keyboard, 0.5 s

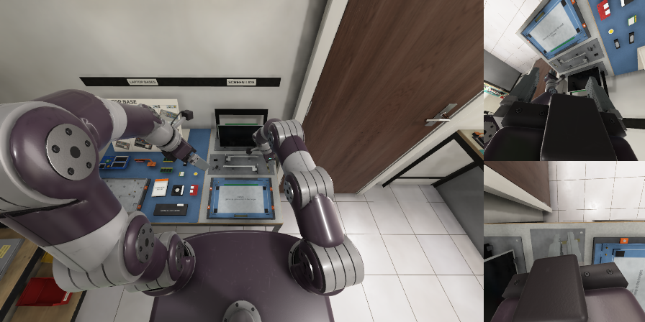R 162 791 550, 34 94 6, 16 1 -99, 14. L -155 494 358, 33 92 20, -69 9 72, 94. Base. Head 0 55. Camera 850, 0 82 57, 100 0 0

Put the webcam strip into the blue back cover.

R> f1 w1
